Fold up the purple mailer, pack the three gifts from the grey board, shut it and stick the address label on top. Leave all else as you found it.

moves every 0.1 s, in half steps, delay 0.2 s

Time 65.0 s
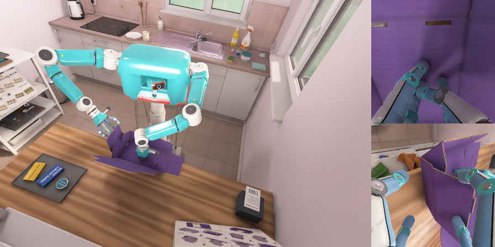C546 R411716434568569476522449417087t500450623i551500623m500551623r450500623e331628477 L462738402500600505547504412000t500479610i518500630m500474631r482500631e526661425

R528494448500492503500i494500500e523508461 Lr495500501
R535494452500500503500i491500500e526506461 Lm500504499
R539498457501508501500i488500500 Lm500505499r497500501
R536500462500510500500i485500501 Lm500506499
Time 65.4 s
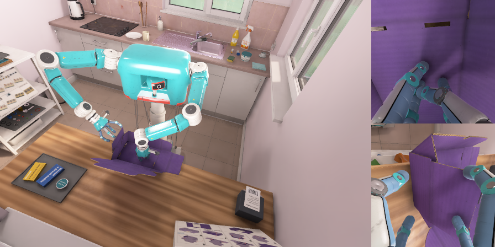C546 R417714425569571484533450420087t500450623i559500623m500551623r450500623e336628468 L462738402499600505547504412000t500479610i518500630m500474631r480500631e526661425

R522500473i483500501 Li500500501m500506499r499500500
R505498482499508499500i481500500 Lm500506499r502500500
R499496484i479500500 Lt500499499i502500501m500506499r503500499
Ri478500500 Li502500500m500507499
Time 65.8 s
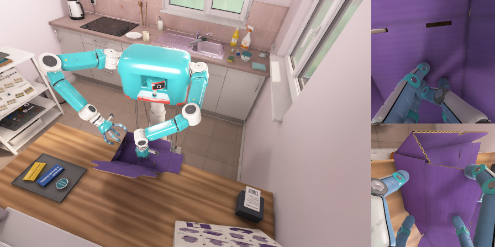C546 R423715421568571483532450420087t500450623i559500622m500550623r450500623e342628461 L462738402500600506547505412000t500479611i515500630m500477630r479500631e525661425

Ri477500500 Li506500501r501500500
Ri476500499 Lt500500499
Ri475500499 Li504500501m500508498r501500500
Ri473500499 Lr499500500
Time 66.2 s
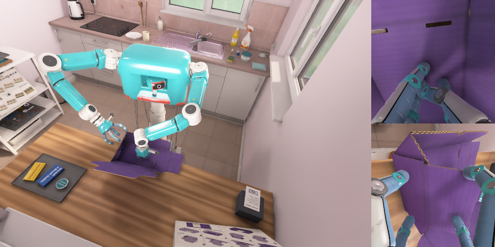C546 R423715421568571483532450420087t500450623i558500622m500550623r450500623e342628461 L461738402499600506547505412000t500479611i516500630m500477631r479500632e525661425

Ri472500499 Lm500509498r501500500
Ri472500498 Lm500509498r502500499
Ri472500498 Li505500501
Ri471500497 Lm500510497r502500499
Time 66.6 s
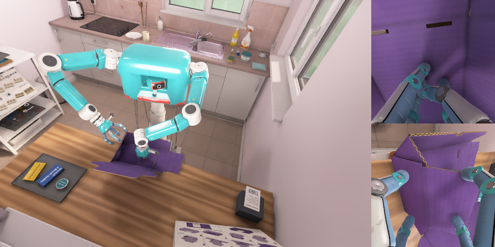C546 R424714421568571483532450420087t500450623i555500623m500550623r450500623e342629461 L462738402499600505547505412000t500480611i515500630m500478630r478500632e525661425

R489500486i471500497 Lt500500499i505500501r505500498
R468500492500504500500i470500497 Li506500501m500511497r504500499
R448500498500502500500e460520545 Li507500501m500512496r508500498
R441504499500502500500i470500496 Li508500501m500502499r510500498
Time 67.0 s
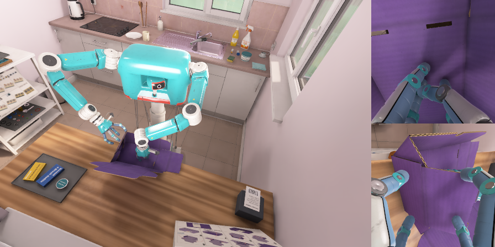C546 R423714422569571483532450420087t500450623i554500623m500550623r450500623e341629461 L462738402499600505547505412000t500481611i515500630m500479630r476500631e526661425

R439508500 Lm500498499
R445512506500502500500i483500497 Li502500501m500497500r510500497
R448516509499502499500i491500499 Li498500500r506500498
R449518513500502497500i503500501
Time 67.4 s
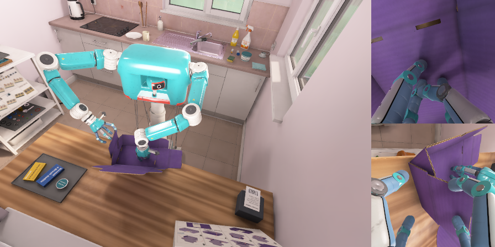C546 R410715423569570484533450420087t500450623i535500622m500550623r450500623e333633472 L462738402499600504547504412000t500481610i521500631m500478629r482500630e526661425

R449510516i519500503 Li498500500r506500499
R449486516501504501500i521500502 Lt500499500i497500500r507500499
R449464516501504504500i516500501 L511516509r508500498
R449454516501504504500 L515492507i499500500r506500499
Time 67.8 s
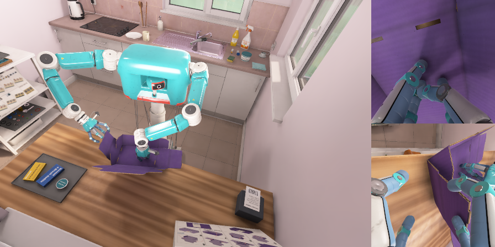C546 R399718426570570483531449420087t500450623i538500623m500550623r450500623e327637481 L462738402500600505547504412000t500480610i521500631m500476630r482500630e526661425

R464452512503504509500 L523468506i498500499m500501500r506500499
R507446502507502521500e511444497 L527450502r500500501
R545440489509500536500 L535448502t500499500r496500501
R564436480511500543500 L541452499i501500500
